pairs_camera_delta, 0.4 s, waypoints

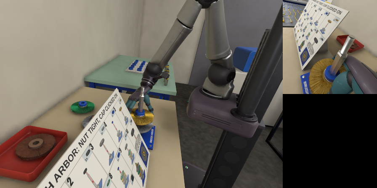R -1 99 688, 10 99 10, -81 14 -56, 96, tips 16 -12 122, 21 119 116, 3 119 118, -12 114 117, -27 109 99. Base. Camera 478, 11 -90 -41

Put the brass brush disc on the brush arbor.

position x=+1 y=+1 z=+0 rotation rx=+0.0 ry=+0.1 rz=+0.0 thumb thumb_x=+0 thumb_y=-2 thumb_z=-1 index index_x=+0 index_y=+1 index_z=-1 middle middle_x=+0 middle_y=+2 middle_z=-1 ring ring_x=+0 ring_y=+2 ring_z=-1 little little_x=+0 little_y=+1 little_z=-1 | base forward=+0 left=+0 turn_left=+0.0
